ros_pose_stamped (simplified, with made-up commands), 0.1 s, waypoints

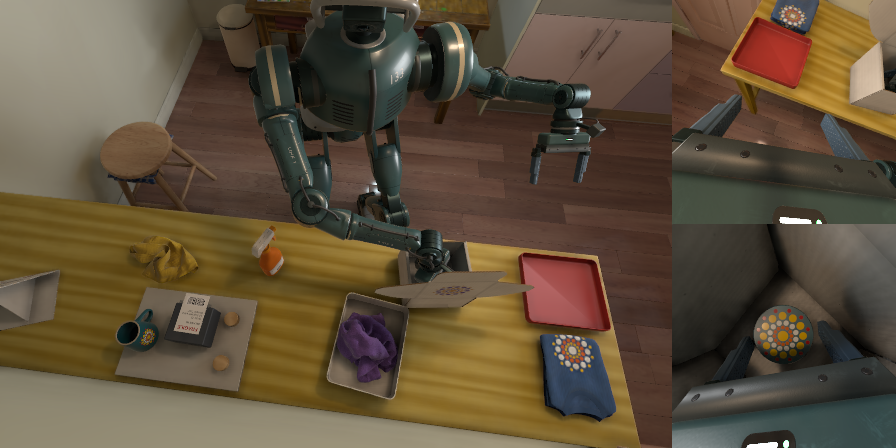R 513 133 23, 24 24 -94, 70 -71 0, 89. L 337 485 202, 70 -10 -71, -15 -99 0, 110. Base. Camera 721 -193 979, -42 8 -90, 19 98 0
right_pose: {position: {x: 0.5128, y: 0.1334, z: 0.0231}, orientation: {x: -0.912, y: -0.372, z: -0.160, w: 0.066}}
right_gripper: {position: 0.0885}
left_pose: {position: {x: 0.3367, y: 0.4853, z: 0.2022}, orientation: {x: 0.921, y: -0.069, z: 0.381, w: 0.028}}
left_gripper: {position: 0.1100}
base: {forward: 0.0000, left: 0.0000, turn_left: 0.000}

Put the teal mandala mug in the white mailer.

right_pose: {position: {x: 0.5127, y: 0.1333, z: 0.0733}, orientation: {x: -0.914, y: -0.366, z: -0.163, w: 0.063}}
left_pose: {position: {x: 0.3366, y: 0.4849, z: 0.2022}, orientation: {x: 0.922, y: -0.069, z: 0.381, w: 0.028}}
base: {forward: 0.0001, left: 0.0000, turn_left: 0.000}
